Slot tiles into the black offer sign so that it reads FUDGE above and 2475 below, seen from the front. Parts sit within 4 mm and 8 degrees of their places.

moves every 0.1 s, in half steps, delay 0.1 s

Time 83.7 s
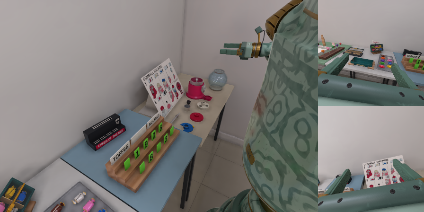C534 R578562472410507543543502590110e647578381 L511600244407507536537513592110e561532191

hold
B503504500
B511514500
B519524500
B523529500
B520526500
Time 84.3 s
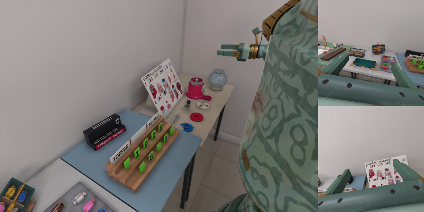C534 R572562466410507543543502590110e642578376 L505600238407507536537513592110e556532186

B513516500
hold
hold
hold
hold
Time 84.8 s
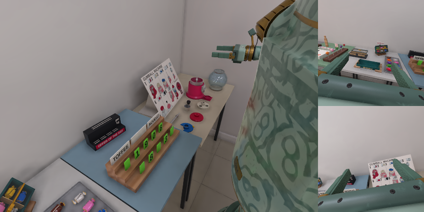C534 R566563461410507543543502590110e635578370 L499600233407507537537513592110e549532179

hold
hold
hold
hold
hold
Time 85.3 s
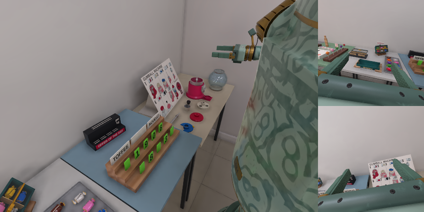C534 R566562461410507543543502590110e635578370 L499600233407507536537513592110e549532180

hold
R500506500e504502499 L500506500e500506500
R500518500e506508500 L500518500e498518501
R498530501e504518499 L500532500e494530500
R498542501e501526497 L498542501e492540501
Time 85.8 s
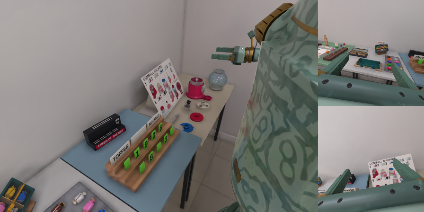C534 R566564461410507543543502590110e636579370 L499602233407507536537512592110e549534180

R500550500e498532494 L499550503500500500500e490548503
R500552500499500498500e494534496 L501552502e490550503
R500542500e495532497 L500540500500500500500e492540501
R500538500e495532497 L502538499e490536501
R500538500e495530497 L500538500e490538501
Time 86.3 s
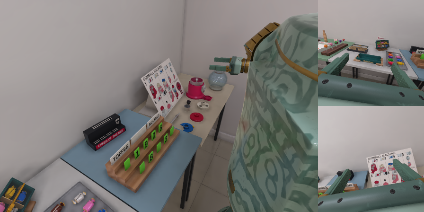C534 R566578461410508543543502590110e635587369 L499616233407508536537512592110e546546180

R500538500e495530497 L498538501e490538501
R500538500e495532497 L500538500e490538501
R500542500e492534496 L500542500e488542502
R501542502e491534497 L501542502e488542502
R501538502e491532497 L500538500500500500500e488538502
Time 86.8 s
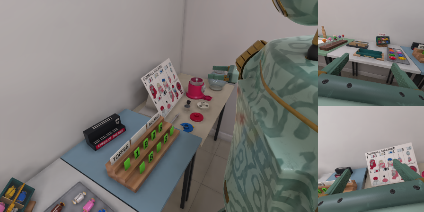C534 R566589461410508543543502590110e633596368 L499628233407507536537512592110e543558181

R500534500e492528496 L502534499e490534501
R500534500e492528496 L500534500e490534501
R500534500e492528496 L500532500e488534502
R502534499e492528496 L500532500e488536502
R502528499501500502500e493528498 L501526502e487532500
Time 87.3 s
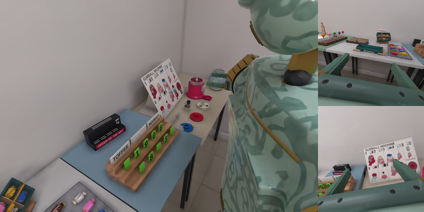C534 R566598461410508543543502590110e631604367 L499636233407508536537512592110e540568181

R502518499e496520499 L501516502501500502500e487522500
hold
hold
hold
hold
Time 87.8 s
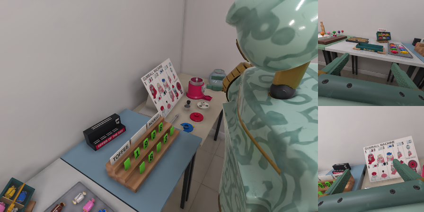C534 R566602461410507543543502590110e630608367 L499640233407507536537513592110e538572181

hold
R483504493500494500497
R461510483500486500490
R436516470500474500500
R418520459502466499493
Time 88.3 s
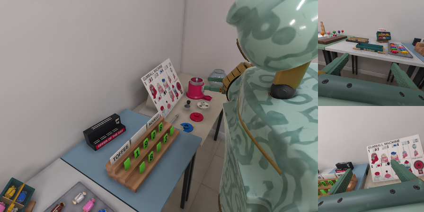C534 R562603459408507539539502592100e630608368 L499640233407507536537512592110e538572181

R406522450502462499500
R403520441502460499493
R408518435502458499500
R412516430502456499493
R415516425502454499500
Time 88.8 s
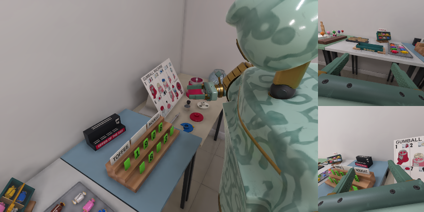C534 R534609443400506500500500600079e627612380 L499640233407507536537512592110e538572181

R417512420500454500492
R421510418500454500500
R426510415500452500493
R429510411501448497500
R433510410501448496493
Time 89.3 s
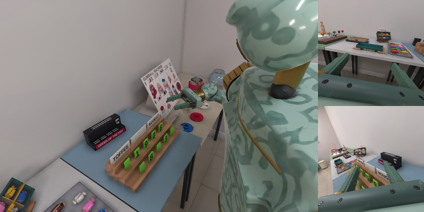C534 R512613421410506457457500590064e620616399 L499640233407507536537512592110e538572181

R436512411500448494500
R434512414501446489492
R436512424505448482500
R437512434509452476493
R437510447515458468500e366460592
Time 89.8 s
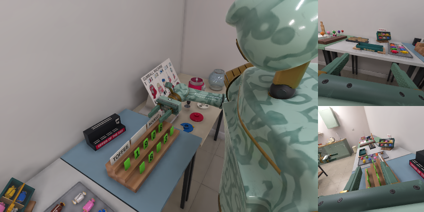C534 R493616398443515419419506558042e598615426 L499640233407507536537512592110e538572181

R433508463521464462493e359450577
R435506481531474459500e362442559
R441502494538484461493
R452500501543492463500
R461502504548498468496
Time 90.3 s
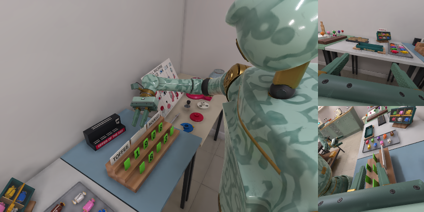C534 R476618390478550416411526539028e562603445 L499640233407507536537512592110e538572181

R473504507552500473500
R483508507554500478500
R495512510553500483500
R504514513553500487500
R512516519554498493500
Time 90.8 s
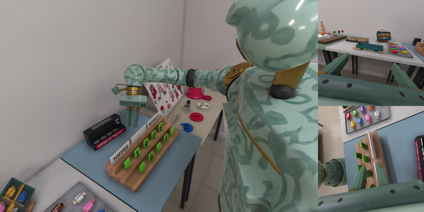C534 R471621392494586450417524551024e541591446 L499640233407507536537512592110e538572181

R520518523555494495500
R523518526551494496500
R521514527544494499500
R518512522532494500500
R511508515519496500500
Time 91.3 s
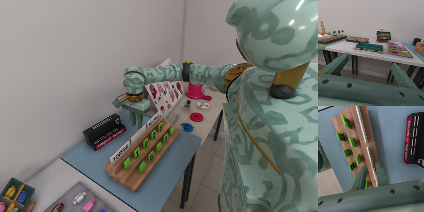C534 R476625398500600491416505553024e533582445 L499640233407507536537512592110e538572181

R506504506508498499500
R503502501
hold
hold
R501524497
R501548496501500497500
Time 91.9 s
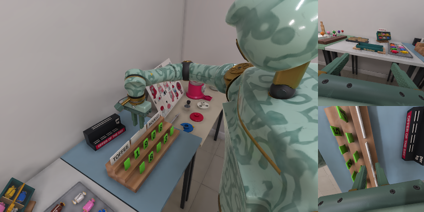C534 R477627400500600499415500552024e533581446 L499640233407507536537512592110e538572181

R499550496
R499540498500502500492
R501522497
hold
R500500500
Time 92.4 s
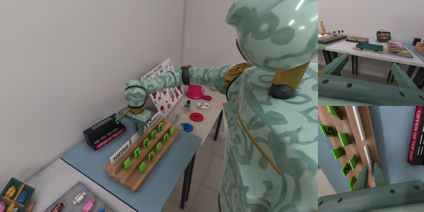C534 R477638399501600500415501553016e533586444 L499640233407507536537512592110e538572181

R500498500500500500484
hold
R500496500
R502484499e500500500
R500466500
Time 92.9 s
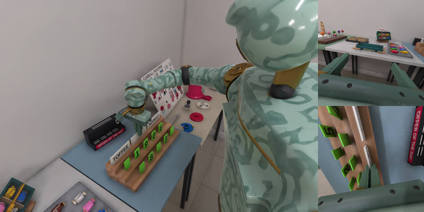C534 R477637399501600500415501553003e533586444 L499640233407507536537512592110e538572181

R498440501500504500500
R495420504500514500500
R482412510500538500500
R467416515500564500500e471456495
R454434519500586500500e470456491
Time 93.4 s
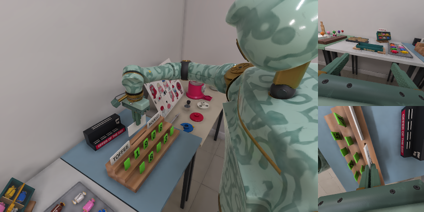C534 R475621400501600499423501564003e530579445 L499640233407507536537512592110e538572181

R449456523502600499500e471462488
R447476525503606501500e472476486
R447494525501606502500e476490485
R445500526501608502500e475492483
R445500526503606501500e473488481
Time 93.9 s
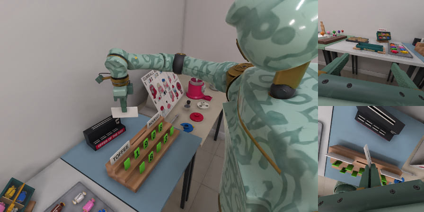C534 R463610405501600499495501600003e522571441 L499640233407507536537512592110e538572181

R445500526503606501500e472490479
R445500524501606502500e472490478
R445502526501608502500e471492474
R445508526503608501500e467498469
R445530526503608501500e466506465 L502500499
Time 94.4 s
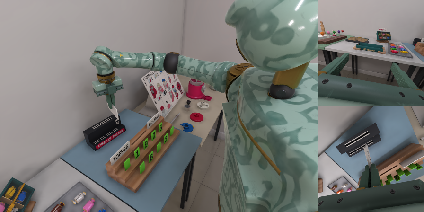C534 R446611413501600498588500548003e514568435 L499640233407507536537512592110e538572181

R445552524503606501500e468518460
R447562524503602501500e468522454
R452564522501594502500e465522450
R463552516501572504500e472514459
R476536512503548501500e481508466
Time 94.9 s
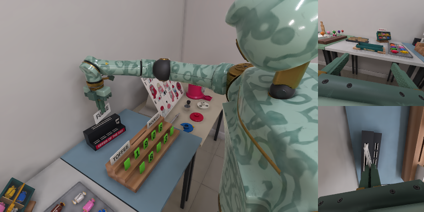C534 R432624420501600498589498454003e504572423 L499640233407507536537512592110e538572181

R489518506503524501500
hold
hold
hold
hold
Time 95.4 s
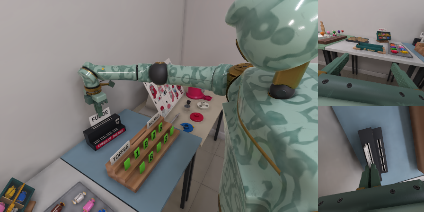C534 R429629421500600500576500435003e501573419 L499640233407507536537512592110e538572181

R500506500
R503514501498500501500
R502516499
R500514500
R500516500
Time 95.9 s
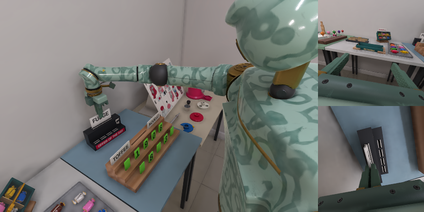C534 R429631421500600499576499435003e501574419 L499640233407507536537512592110e538572181

R502518499
R502516499
R500512500
R500508500
hold
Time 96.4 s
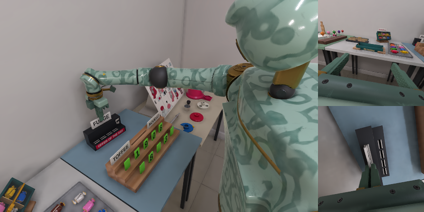C534 R429636421500600499576499435003e501576418 L499640233407507536537512592110e538572181

hold
R502500499500500500510
R502500499500500500507
hold
hold
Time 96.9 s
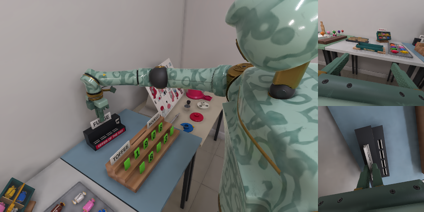C534 R429636421500600499576499435009e501577418 L499640233407507536537512592110e538572181

R500492500
R500478500
R500464500
R501456502
R510460497
R528474489500498500500
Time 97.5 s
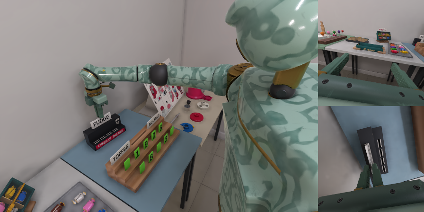C534 R429631421500600499576499435009e501573419 L499640233407507536537512592110e538572181

R552488479500496500515
R578496468500496500500
R596500459500494500500
R605500454499494498500
R609500454499494498500
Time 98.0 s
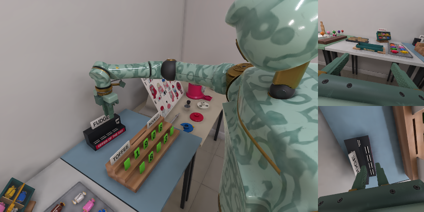C534 R445626414499600500578500438024e515575434 L499640233407507536537512592110e538572181

R609500454497494499500
R609500452497494497500
R609502452499494496500
R609512452499492498500
R609528454497492499500
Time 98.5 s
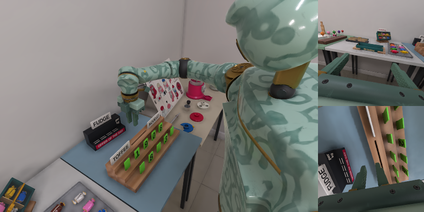C534 R474626401500600500582500443024e531578445 L499640233407507536537512592110e538572181

R600544457497494499500
R586556462499496498500
R560552472499496498500
R533538485
R513522494
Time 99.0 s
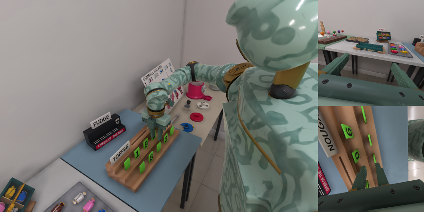C534 R498637391500600500585500447024e542584449 L499640233407507536537512592110e538572181

R504510499
hold
hold
R500498500
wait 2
R500498500
hold
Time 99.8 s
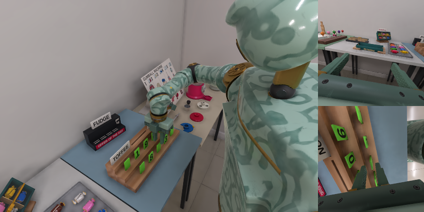C534 R499640390500600499585499447024e542585448 L499640233407507536537512592110e538572181

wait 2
R501516497
R501532497
R500534500
R500528500500500500492
R502516499
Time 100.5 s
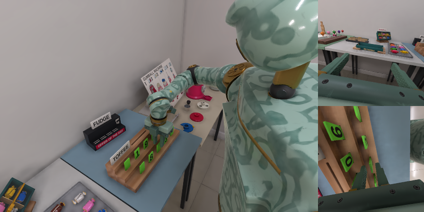C534 R499646390501600499585499447024e543588448 L499640233407507536537512592110e538572181

hold
hold
R500498500500500500484
hold
R500496500
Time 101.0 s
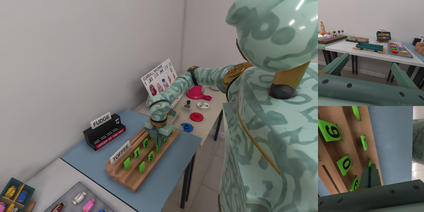C534 R499648390501600499585499447003e543589447 L499640233407507536537512592110e538572181

R500484500
R500466500
R500440500
R498422501500496500500
R486416502500482500500
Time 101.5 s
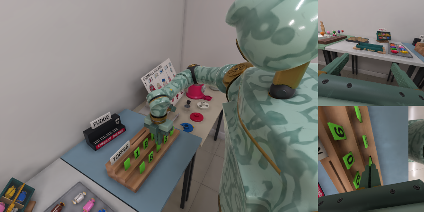C534 R499640390500600499585499447003e542586448 L499640233407507536537512592110e538572181

R470422505500464500500
R448444508499438498500
R428466511502416499500
R416484512500404500500
R412494514501398502500
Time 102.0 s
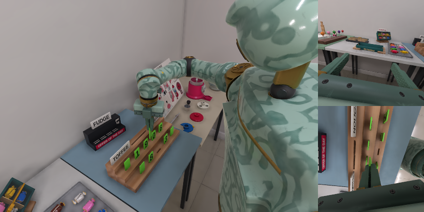C534 R488623392501600499599499490003e534576447 L499640233407507536537512592110e538572181

R412500514501396502500
R410500514501396502500
R410500514499394503500
R410502514499394503500
R412504514499396503500
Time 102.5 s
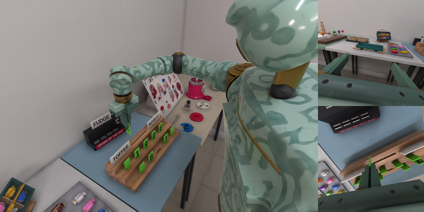C534 R464622395502600499564500577003e520570440 L499640233407507536537512592110e538572181

R412508514501396502500
R410524514501396502500
R412542514499396503500
R414558513499398503500
R420562513499406503500
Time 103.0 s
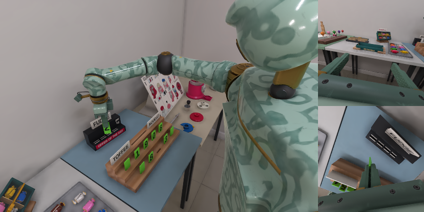C534 R440627399502600498472502596003e506566426 L499640233407507536537512592110e538572181

R442552508501430504500
R462536506501454504500
R482518504501476502500
R496508501
hold
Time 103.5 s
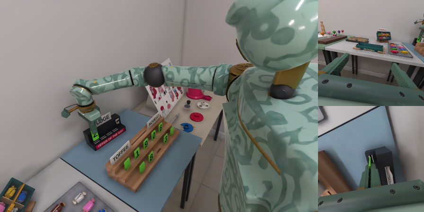C534 R426638401501600498424502565003e496571410 L499640233407507536537512592110e538572181

hold
hold
hold
R501506502
R501514502
R501516502
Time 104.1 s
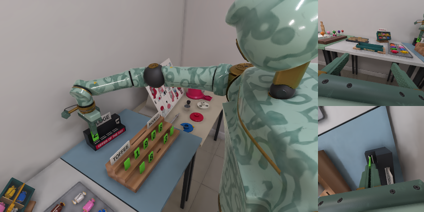C534 R426639402501600499424501565003e496572410 L499640233407507536537512592110e538572181

R501516502
R502516499
R502516499
R500516500
R500514500
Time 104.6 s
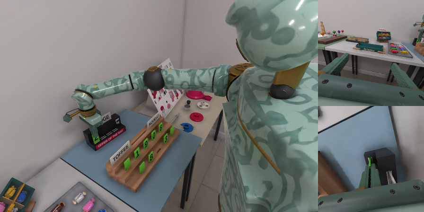C534 R426644402501600498424502565003e496574409 L499640233407507536537512592110e538572181

R500508500
hold
hold
R503504501500500500510
R503504501500500500508
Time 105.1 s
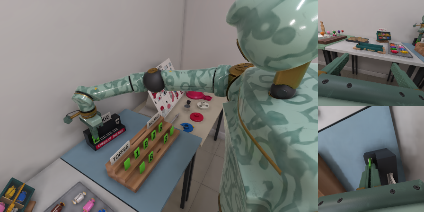C534 R426646402501600498424501565003e496575408 L499640233407507536537512592110e538572181

R500498500
R500480500
R502464499
R505442496
R511426490
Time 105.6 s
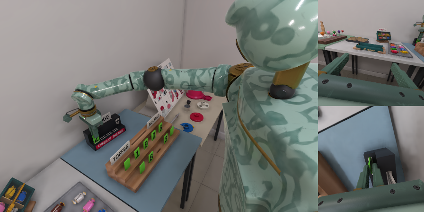C534 R426643402501600498424501565011e496574410 L499640233407507536537512592110e538572181

R531428473500498500500
R554440453500494500513
R572464437500492500500
R584486427500492500500
R588498421499492498500
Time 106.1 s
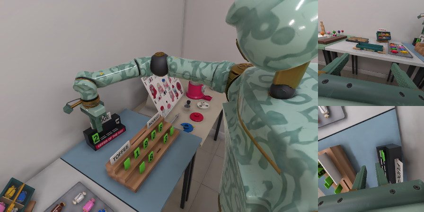C534 R434627394500600499422500563024e502564422 L499640233407507536537512592110e538572181

R588500421499492498500
R588502421499492498500
R586510422499490498500
R578524431499492498500
R564534444497494499500e495534491
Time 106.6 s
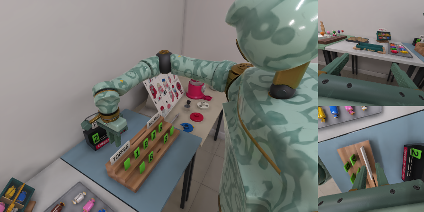C534 R457626373500600500417500556024e506564426 L499640233407507536537512592110e538572181

R539534464497496499500
R518526484
R506512494
hold
R502500499
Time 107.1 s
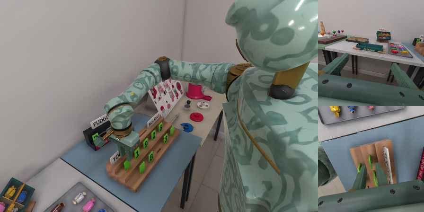C534 R469634362501600499415501553024e505570425 L499640233407507536537512592110e538572181

hold
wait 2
R500516500500498500500
R499532498
R499536498
R500528500500500500492
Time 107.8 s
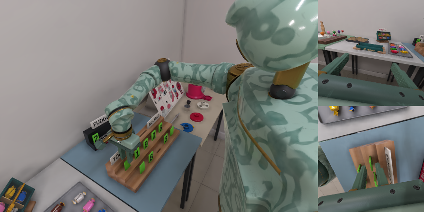C534 R469638362501600499415501553024e505572424 L499640233407507536537512592110e538572181

R502516499
hold
hold
R500498500500500500484
hold
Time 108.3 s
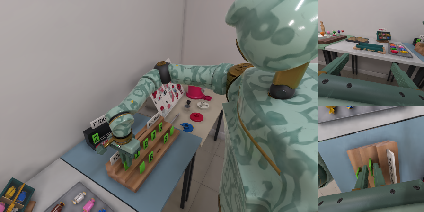C534 R469642362501600499415501553016e505574424 L499640233407507536537512592110e538572181

R500496500
R500482500
R500464500
R499440503500504500500
R496422508500512500500
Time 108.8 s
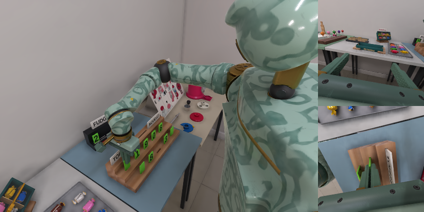C534 R469639362501600499415501553003e505572424 L499640233407507536537512592110e538572181

R487414517500536500500
R476422529502562499500
R467442540502582499500
R463468548500594500500
R462486550500600500500
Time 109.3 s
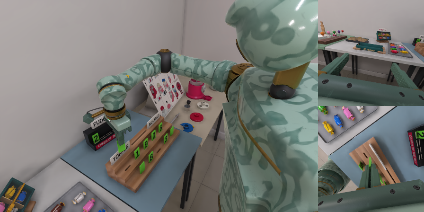C534 R463618368501600499445501584003e506562427 L499640233407507536537512592110e538572181

R461496548500600500500
R461500548502600499500
R460500551503600501500
R461500548503600501500
R461500548503602501500
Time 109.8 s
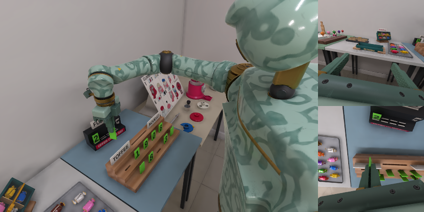C534 R454616380502600498528501596003e508565429 L499640233407507536537512592110e538572181

R461500548501600502500
R462500550500600500500
R462498550500602500500
R461500548503600501500
R461512548503600501500
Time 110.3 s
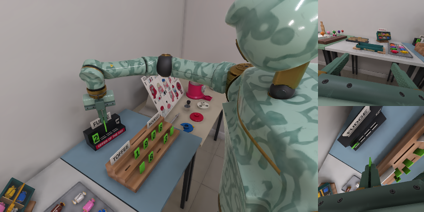C534 R442616395501600498597499523003e507568427 L499640233407507536537512592110e538572181

R462526546502596499500
R467548540500586500500
R473566534501570502500
R484572522503544501500
R492566509503518501500
